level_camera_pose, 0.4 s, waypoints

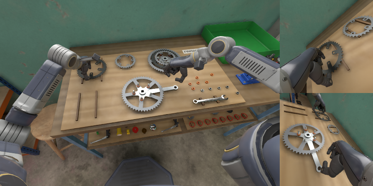R 155 474 400, -10 99 -14, -80 0 60, 14, tips 17 26 106, 17 68 107, 6 43 74, -10 40 66, -21 39 59. L -266 506 465, 0 100 0, 14 0 -99, 35, tips 15 -12 111, 15 -82 112, 6 -44 74, -10 -41 66, -21 -39 60. Base. Camera 540, 0 83 56, 100 0 0
R539618350490599486420500560014t500500500i500500500m500500500r500500500l500500500 L434627366500600500514500401035t500500500i500500500m500500500r500500500l500500500 B500500500

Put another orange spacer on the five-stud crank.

R560620353497600495420500560015r500500499
